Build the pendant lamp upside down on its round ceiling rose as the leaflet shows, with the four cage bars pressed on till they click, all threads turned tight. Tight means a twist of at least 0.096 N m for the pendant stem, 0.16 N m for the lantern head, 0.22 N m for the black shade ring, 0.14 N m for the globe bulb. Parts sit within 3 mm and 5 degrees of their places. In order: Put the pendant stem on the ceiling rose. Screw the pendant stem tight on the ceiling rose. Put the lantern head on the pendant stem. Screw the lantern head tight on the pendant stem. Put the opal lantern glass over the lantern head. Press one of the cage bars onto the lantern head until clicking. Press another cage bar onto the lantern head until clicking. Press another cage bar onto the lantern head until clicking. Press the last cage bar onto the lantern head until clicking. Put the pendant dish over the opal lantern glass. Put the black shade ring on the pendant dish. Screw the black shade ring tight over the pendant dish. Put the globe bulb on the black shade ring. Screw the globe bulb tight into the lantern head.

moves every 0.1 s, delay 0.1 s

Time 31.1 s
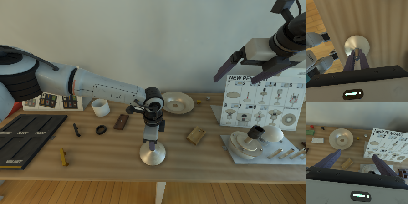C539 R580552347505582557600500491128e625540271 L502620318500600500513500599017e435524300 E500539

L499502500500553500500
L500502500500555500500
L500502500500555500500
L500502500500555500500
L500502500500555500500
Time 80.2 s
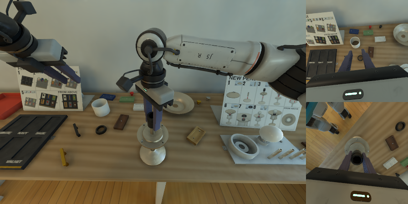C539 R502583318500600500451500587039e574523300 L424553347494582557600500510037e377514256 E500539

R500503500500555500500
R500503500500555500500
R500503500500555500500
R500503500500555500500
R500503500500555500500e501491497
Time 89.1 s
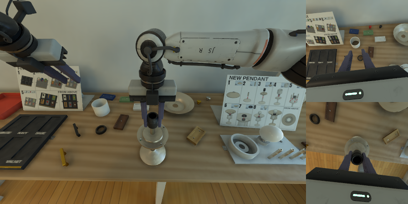C539 R502583318500600500599500489039e574515298 L424553347494582557600500510037e377514256 E500539

R500503500500555500500
R500503500500555500500
R500502500500555500500
R500501500500555500500
R500500500500543500500
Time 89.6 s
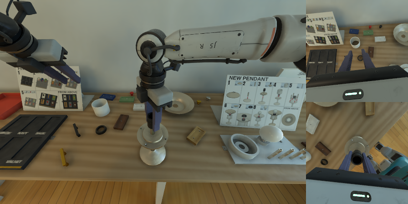C539 R502583318500600500541500409039e573509295 L424553347494582557600500510037e376514256 E500539

R500500500500521500500
hold
hold
R500500500500500500514
hold
hold
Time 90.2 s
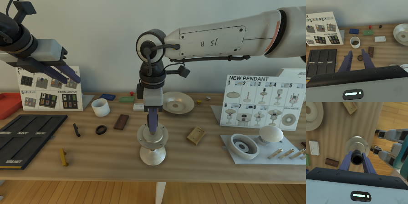C539 R502583318500600500502500400039e573507294 L424553347494582557600500510037e377514256 E500539

hold
hold
hold
R500500500500496500500
R500500500500477500500
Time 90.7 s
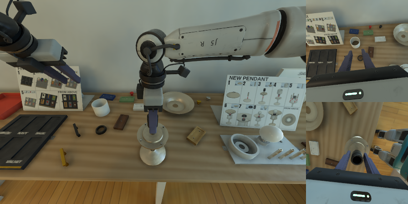C539 R502583318500600500503500400053e573507294 L424553347494582557600500510037e377514256 E500539

R500500500500456500500
R500500501500447500500
R500500501500445500500
R500500500500445500500
R500500500501445500500
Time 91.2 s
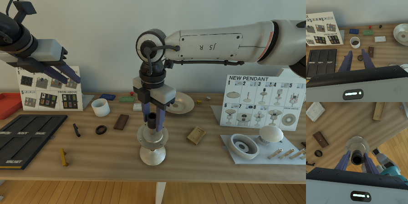C539 R502583318500600500578500437053e574512296 L424553347494582557600500510037e377514256 E500539

R500500499501445500500
R500500500500445500500
R500500500500445500500
R500500500500445500500e500507502
R500501500500445500500
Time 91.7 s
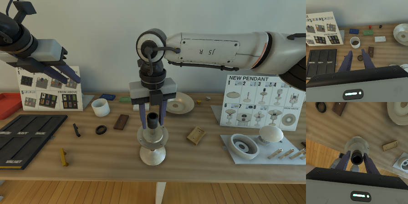C539 R502583318500600500593500536053e575517298 L424553347494582557600500510037e377514256 E500539

R499500500500445500500
R500500500500445500500
R500500500500445500500
R500500500500446500500
R500500500500446500500
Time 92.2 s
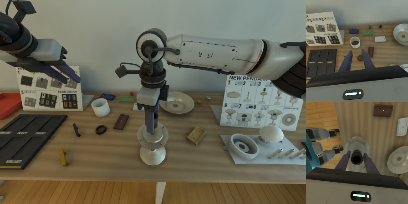C539 R502583318500600500516500599053e575522299 L424553347494582557600500510037e377514256 E500539

R500500500500445500500e500504501
R500501500500445500500
R500500500500445500500
R500500500500445500500
R500500500500445500500
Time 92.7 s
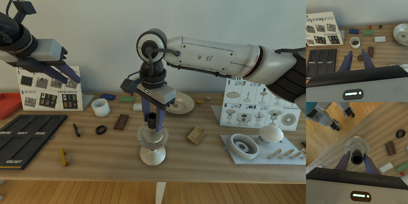C539 R502583318500600500423500564053e575525300 L424553347494582557600500510037e377514256 E500539

R500501500500445500500
R500500500501445500500
R500500500501445500500
R500500500500445499500
R500500500500445499500
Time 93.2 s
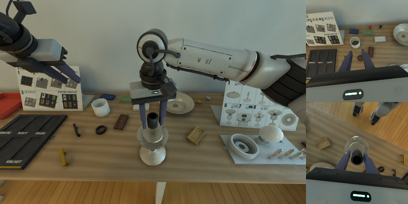C539 R502583318500600500410500456053e574529301 L424553347494582557600500510037e376514256 E500539

R500500500500445500500
R501500500500449500500
R500500500500469500500
R500500500500489500500
R500500500
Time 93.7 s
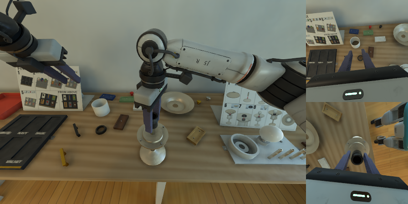C539 R502583318500600500460500408053e574531301 L424553347494582557600500510037e377514256 E500539

hold
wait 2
R500500500501500500460
R500500500501500500460
R500500500500500500460
hold
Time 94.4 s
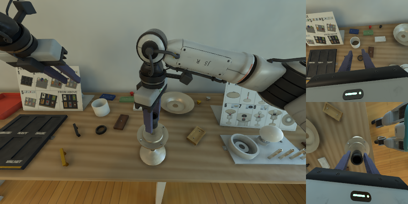C539 R502583318500600501460500408053e574531301 L424553347494582557600500510037e377514256 E500539

R500500500500500500460
hold
R500500500500504500500
R500501500500523500500e501494499
R500503500500544500500
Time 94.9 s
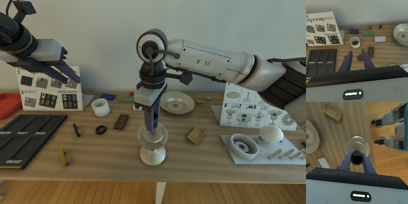C539 R502583318500600500454500411039e574529301 L424553347494582557600500510037e377514256 E500539

R500503500500553500500
R500503500500555500500
R500503501500555500500
R500503501500555500500
R500503500500555500500
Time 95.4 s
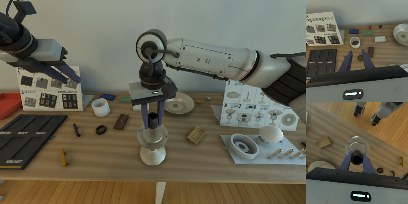C539 R502583318500600500402500482039e574528301 L424553347494582557600500510037e377514256 E500539

R500503500500555501500
R500503500500554501500
R500503501500554500500
R500503501500555500500
R500503500500555501500
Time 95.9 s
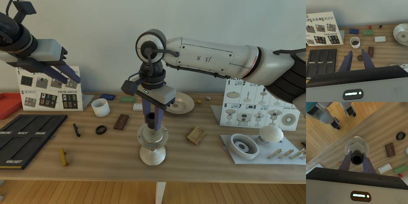C539 R502583318500600500434500575039e574525300 L424553347494582557600500510037e377514256 E500539

R500503500501555501500e502492498
R500503500500555500500
R500503501500555500500
R500503500501554500500
R500503500501554500500
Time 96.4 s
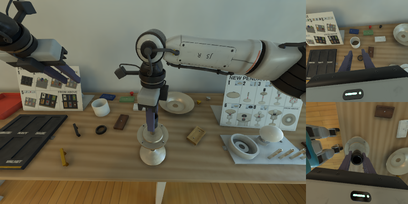C539 R502583318500600500533500595039e574521300 L424553347494582557600500510037e377514256 E500539

R500503500500555500500
R500503500500555500500
R500503500501555500500
R500503500501555500500e500490497
R500503500500555500500
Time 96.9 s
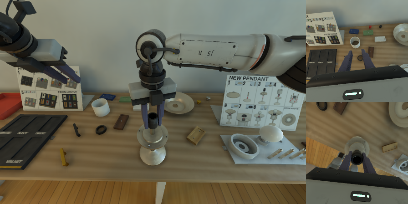C539 R502583318500600500598500520039e574518299 L424553347494582557600500510037e377514256 E500539

R500503500500554500500
R500503500501554500500
R500503500500555500500
R500503500500555500500
R500501500500554500500e497486495
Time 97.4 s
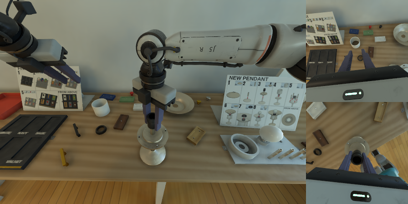C539 R502583318500600500566500425039e574513297 L424553347494582557600500510037e377514256 E500539

R500500500500551500500
R500500500500532500500
hold
hold
R500500500500500500500
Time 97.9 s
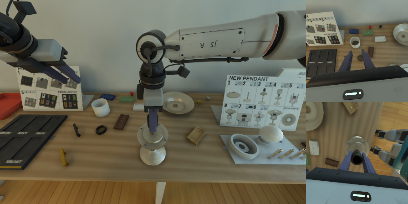C539 R502584318500600500503500400039e573508295 L424553347494582557600500510037e377514256 E500539

R500500500500500500514
hold
hold
hold
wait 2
R500500500500497500500
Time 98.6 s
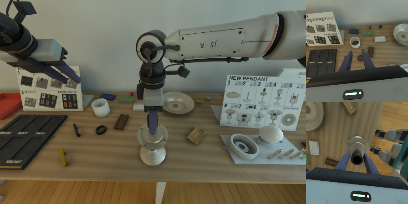C539 R502584318500600500503500400053e573508295 L424553347494582557600500510037e376514256 E500539

R500500500500479500500
R500500500500459500500
R500500500501450500500
R500500500501449500500
R500500500500449499500
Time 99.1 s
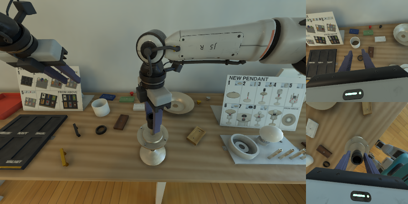C539 R502583318500600500551500414053e574511296 L424553347494582557600500510037e376514256 E500539

R500500500500449499500
R499500500500449500500
R500500500500449500500
R500501501500449500500
R500501500500449500500
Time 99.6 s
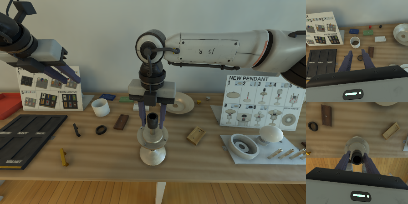C539 R502583318500600500600500494053e574516298 L424553347494582557600500510037e376514256 E500539

R500500500500449500500
R500500500500449500500
R500500500500449500500
R500500500500449500500
R500500500500449500500
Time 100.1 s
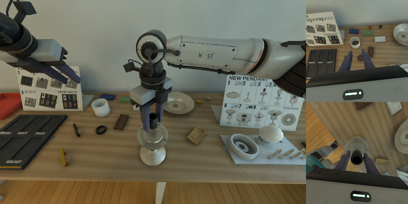C539 R502583318500600500561500579053e575521299 L424553347494582557600500510037e376514256 E500539

R500500500500449500500
R500500500500449500500e498503501
R500500500500449500500
R500500500500449500500
R500500500500453499500
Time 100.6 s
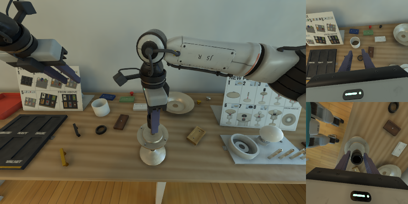C539 R502583318500600500469500595053e575524300 L424553347494582557600500510037e377514256 E500539

R500500500500471500500
R500500500500490500500
hold
hold
R500501499500500500500
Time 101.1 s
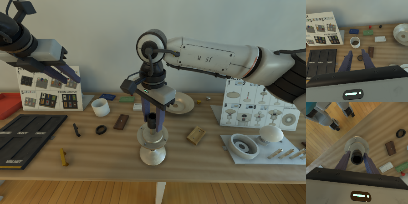C539 R502583318500600500431500572053e574526300 L424553347494582557600500510037e377514256 E500539

R500501499500500500460
R500500500500500500460
R500500500500500500460
hold
R500500500500500500460
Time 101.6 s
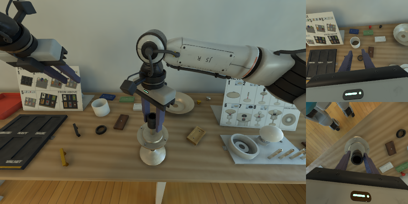C539 R502583318500600500431500572039e575526300 L424553347494582557600500510037e377514256 E500539

R500500500500500500490
R500500500500503500490
R500503500500521500490
R500505500500540500500
R500505500500548500500
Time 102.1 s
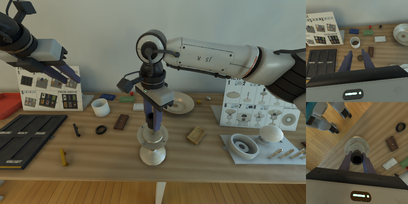C539 R502583318500600500448500585039e574525300 L424553347494582557600500510037e377514256 E500539

R500506500500550500500
R500506500500550500500
R500506500500550500500e502493498
R500506500500550500500
R500506500500550500500
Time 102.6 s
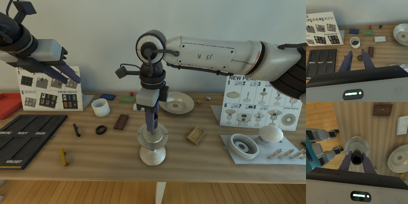C539 R502584318500600500538500593039e574522300 L424553347494582557600500510037e376514256 E500539

R500506500500550500500
R500506500500550500500
R500506500500550500500
R500506500500550500500
R500506500500550500500
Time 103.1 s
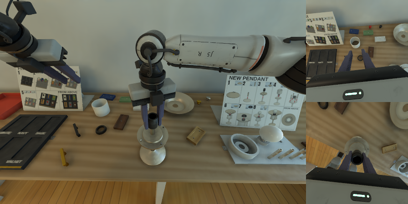C539 R502584318500600500597500524039e574519299 L424553347494582557600500510037e376514256 E500539

R500506500500550500500
R500506500500550500500
R500506500500550500500
R500506500500550500500e499489496
R500506500500547500500e499490496
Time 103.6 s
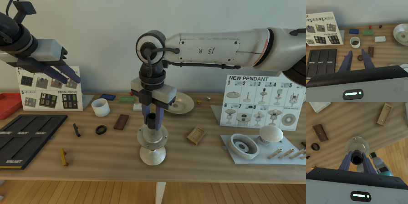C539 R502584318500600500576500435039e574515298 L424553347494582557600500510037e376514256 E500539

R500506500500530500500
hold
hold
hold
R500503500 L496517516500499500540
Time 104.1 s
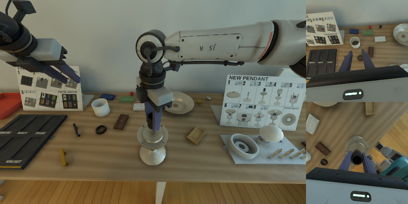C539 R502583318500600500550500413039e574512297 L424552347494582557600500510037e377514256 E500539

R500501500500501500521 L493533531501498500540
L491539537501498500540
R500498500500497500500 L491537536502499500540
R500483500501479500500 L492537536502499500540
R500466500500460500500 L492538536502498501540e511508521
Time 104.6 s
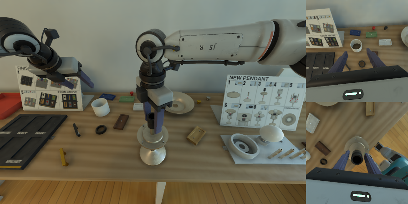C539 R502582318500600500555500416060e574511296 L420569363493581558599500512077e379518264 E500539

R502460501500451500500 L491538536503498501540e512509521
R507463502501452500500 L492537536503498500540e513512521
R522473508504468498500 L492538534502498500528e514514521
R537483514509485498500 L493537530502499500500
R547490517511494499500 L495536520
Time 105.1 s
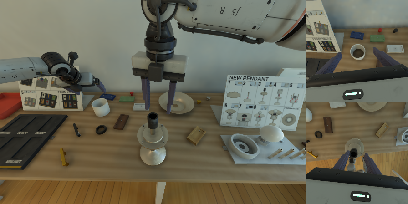C539 R509564321501600505597500475060e577508294 L416590382490580559599500516128e387524276 E500539

R550492518511497498500 L498532510
R551492519511498498500 L499519504
R551493519511497498500
R552493518511497497500
R551492518511498497500
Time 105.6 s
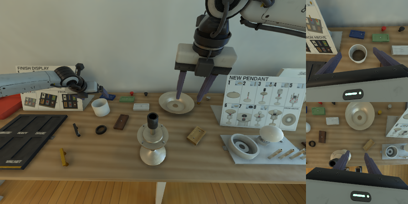C539 R536560331502596526598503482060e601508285 L415601386490579560599500516128e389530280 E500539

R550491519511498497500
R551491519511497497500
R551492518511497497500e532512471
R551492518512498497500e529512470
R551491519512498497500
